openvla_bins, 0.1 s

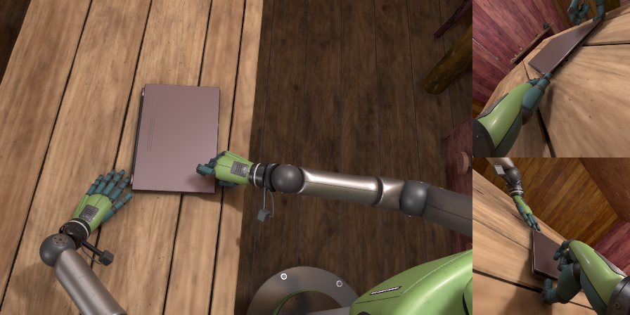R -69 56 1118, -53 18 83, -80 -43 -42, 27, tips 16 18 107, 16 76 107, 6 44 74, -10 40 66, -21 39 60. L -335 145 1124, 4 16 99, -36 92 -14, 28, tips 56 -104 75, 26 -141 100, 5 -153 102, -18 -145 97, -39 -121 87. Camera 1917, 5 -38 -92

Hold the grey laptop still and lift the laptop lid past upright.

124 128 128 128 128 128 72 128 128 128 128 128 128 128 128 128 128 128 128 128 128 128 129 128 129 128 128 128 74 128 128 128 128 128 128 128 128 128 128 128 128 128 128 128
